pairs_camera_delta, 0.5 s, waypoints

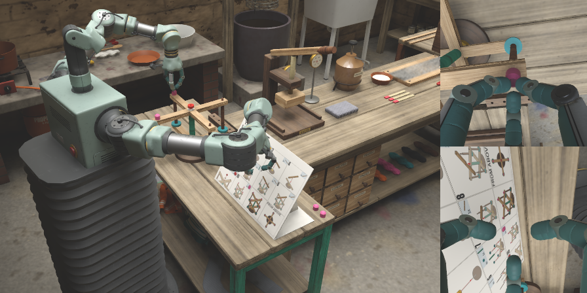R 124 81 1603, 0 83 55, -99 -6 9, 42, tips 0 -29 133, 25 14 133, -25 15 133. L -211 -275 2056, 1 83 56, -82 -32 48, 8, tips 0 11 146, 10 -6 146, -10 -6 146. Base. Camera 1959, -1 -83 -56

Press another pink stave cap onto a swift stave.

R: position x=+0 y=+0 z=+0 grip=-1 thumb thumb_x=+0 thumb_y=+0 thumb_z=+0 index index_x=+0 index_y=+0 index_z=+0 middle middle_x=+0 middle_y=+0 middle_z=+0 | L: position x=+0 y=+3 z=+2 grip=-8 thumb thumb_x=+0 thumb_y=-7 thumb_z=-1 index index_x=-7 index_y=+4 index_z=-1 middle middle_x=+7 middle_y=+4 middle_z=-1 | base forward=+0 left=+0 turn_left=+0.0
